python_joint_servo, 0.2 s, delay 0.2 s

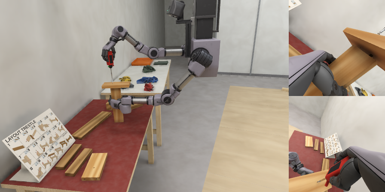R joints 86 -18 47 16 -101 -25, 692 -21 546, 0 -3 -100, 65 76 -2, 35, tips 15 23 124, 23 73 126, 5 73 126, -13 73 122, -32 67 109. L joints 34 -7 56 82 -47 0, 677 -32 216, 3 -100 -4, -100 -3 -1, 73, tips 15 -5 124, 25 -93 125, 5 -93 125, -15 -93 122, -38 -94 107. Torso joints 522. Base. Camera 279 1514 801, 10 -93 -34, -99 -9 -6
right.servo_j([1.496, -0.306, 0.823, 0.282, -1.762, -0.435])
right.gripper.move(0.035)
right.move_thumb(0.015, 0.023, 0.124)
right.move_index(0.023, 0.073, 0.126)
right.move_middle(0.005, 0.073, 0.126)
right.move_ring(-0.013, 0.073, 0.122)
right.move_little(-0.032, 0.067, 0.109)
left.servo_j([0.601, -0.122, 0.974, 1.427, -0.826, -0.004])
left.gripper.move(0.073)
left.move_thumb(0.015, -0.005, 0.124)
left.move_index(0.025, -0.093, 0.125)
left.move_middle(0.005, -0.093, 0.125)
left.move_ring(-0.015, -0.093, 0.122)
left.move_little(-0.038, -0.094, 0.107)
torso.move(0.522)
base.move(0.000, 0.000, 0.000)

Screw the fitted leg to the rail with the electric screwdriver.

right.servo_j([1.508, -0.303, 0.795, 0.285, -1.744, -0.440])
right.gripper.move(0.021)
right.move_thumb(0.021, 0.068, 0.103)
right.move_index(0.022, 0.047, 0.118)
right.move_middle(0.005, 0.057, 0.120)
right.move_ring(-0.015, 0.066, 0.121)
right.move_little(-0.033, 0.067, 0.109)
left.servo_j([0.603, -0.121, 0.972, 1.425, -0.826, -0.002])
left.gripper.move(0.058)
left.move_thumb(0.020, -0.059, 0.109)
left.move_index(0.025, -0.064, 0.123)
left.move_middle(0.006, -0.079, 0.124)
left.move_ring(-0.016, -0.086, 0.122)
left.move_little(-0.048, -0.093, 0.106)
